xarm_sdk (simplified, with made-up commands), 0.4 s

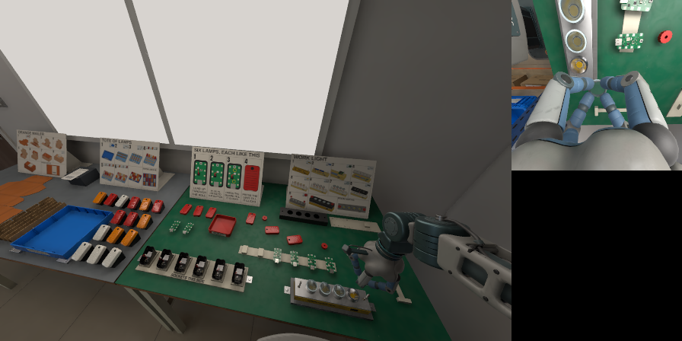R 335 -136 113, 1 0 -100, 69 -73 1, 23, tips 0 -20 157, 22 0 157, 0 22 157, -20 0 157. Base. Camera 27 177 711, 81 13 -57, 15 -99 0
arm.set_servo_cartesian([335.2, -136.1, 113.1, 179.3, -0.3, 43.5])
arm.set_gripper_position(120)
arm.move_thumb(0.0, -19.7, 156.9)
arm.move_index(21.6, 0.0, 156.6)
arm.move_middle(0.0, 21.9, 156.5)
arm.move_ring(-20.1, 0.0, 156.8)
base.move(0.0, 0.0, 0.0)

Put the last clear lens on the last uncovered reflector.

arm.set_servo_cartesian([300.2, -103.4, 99.5, 180.0, -0.2, 43.6])
arm.set_gripper_position(40)
arm.move_thumb(0.0, -10.9, 152.8)
arm.move_index(8.7, 0.0, 150.6)
arm.move_middle(0.0, 8.7, 150.2)
arm.move_ring(-6.9, 0.0, 150.0)
base.move(0.0, 0.1, 0.0)
